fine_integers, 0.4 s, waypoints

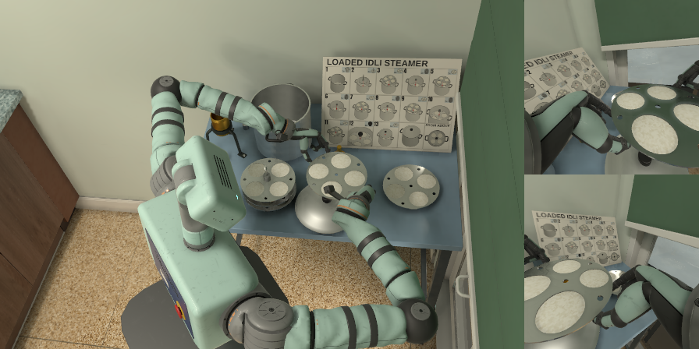R 481 43 178, 1 62 -79, 100 0 2, 29, tips 12 11 105, 12 68 106, 5 37 62. L 478 209 179, 4 -61 -79, -100 -3 -2, 29, tips 13 -11 105, 13 -68 106, 6 -37 62. Base. Camera -52 -664 1412, 23 58 -78, 86 -50 -12
48077,4276,17833,-18353,-18472,-6530,2872,1234,1090,10473,1249,6773,10606,531,3672,6235,47789,20854,17932,18715,-18278,6657,2850,1267,-1109,10455,1264,-6773,10614,557,-3667,6246,0,0,0

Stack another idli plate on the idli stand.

48062,4292,17855,-18339,-18487,-6534,2823,1334,1090,10373,1333,6663,10496,532,3677,6277,47788,20801,17961,18717,-18280,6652,2734,1455,-1217,10492,1264,-6673,10514,559,-3673,6178,-560,442,164
